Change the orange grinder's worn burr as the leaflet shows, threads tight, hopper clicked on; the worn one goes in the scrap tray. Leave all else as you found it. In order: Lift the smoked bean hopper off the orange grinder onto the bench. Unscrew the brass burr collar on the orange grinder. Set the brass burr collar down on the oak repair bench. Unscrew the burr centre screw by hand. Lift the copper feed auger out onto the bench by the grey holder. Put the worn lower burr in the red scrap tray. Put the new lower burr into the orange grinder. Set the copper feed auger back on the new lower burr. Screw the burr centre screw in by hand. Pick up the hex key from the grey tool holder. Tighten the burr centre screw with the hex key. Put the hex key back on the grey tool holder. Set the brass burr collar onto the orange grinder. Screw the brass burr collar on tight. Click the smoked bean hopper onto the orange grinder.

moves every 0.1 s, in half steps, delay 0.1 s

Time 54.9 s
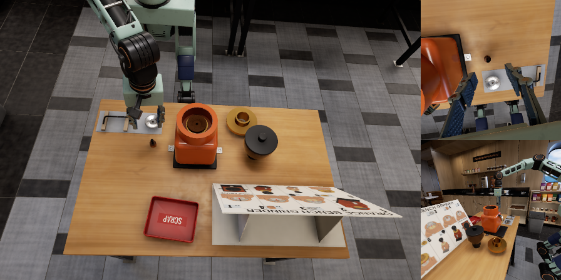C562 R463669359493600499402492484068e423577432

R524400499499502510500e541470510
R558432496499502508500e553486490
R588472495501500506500e563506473
R606502493e571520464
R610514492e573528466
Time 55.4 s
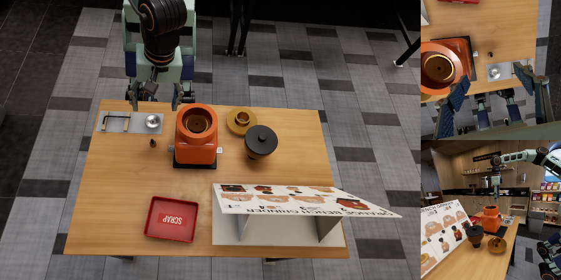C562 R475647359485599498402485484092e435571432

R610516494e573530468
R604516495498500500500e571530472
R584514495
R560510496
R530504497
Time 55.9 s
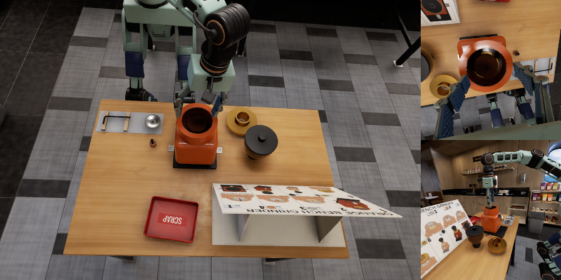C562 R503651357484599498403484484092e455579424

hold
hold
hold
R500520500
R498542500
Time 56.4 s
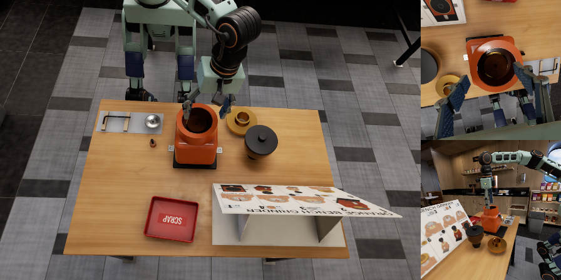C562 R506652357484599497403484484092e458580423

R496546498
R494536499
R496526498
R496522500
R498522500
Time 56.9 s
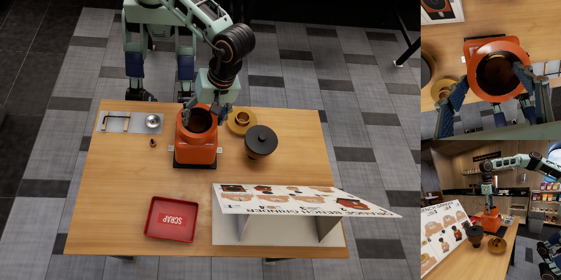C562 R505662357484599497403484484092e457582422

R498520500
R500512500
hold
hold
R502504500
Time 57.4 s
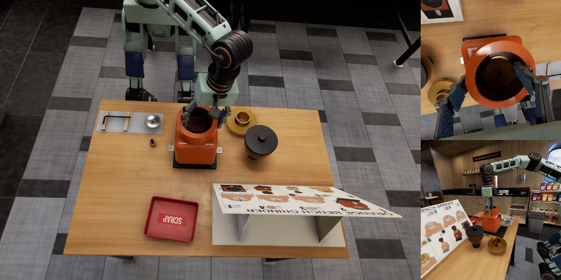C562 R505665357484599497403484484092e456583421

R504504500
R508506501500500502500e506510495
R512506503499500506500
R514500502493498507500
R512494503487496507500
R511490505477494507500
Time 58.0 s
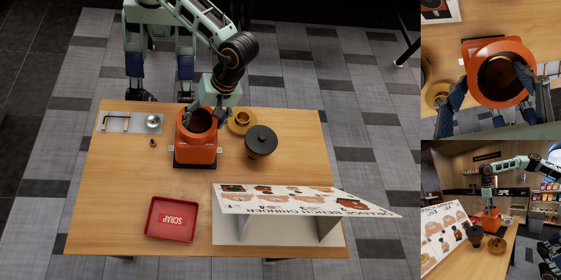C562 R506666357479598495403479485093e459583421

R511492505466490504500
R509492505462488502500
R509494505464488500500e486450538
R509494505466488498500e486454538
R511492505467488493500e486454540
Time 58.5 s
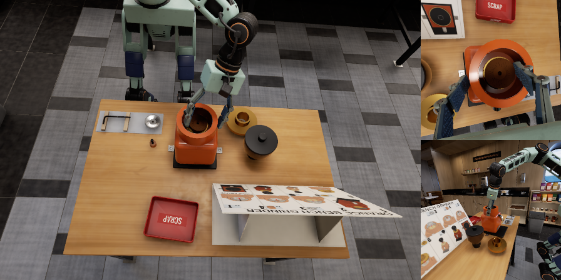C562 R506664358477590462406469485093e455568432

R511484505470490483500e477454545
R513476505477492470500
R513472507486494465500
R515470506496496462500
R517470504502498462500
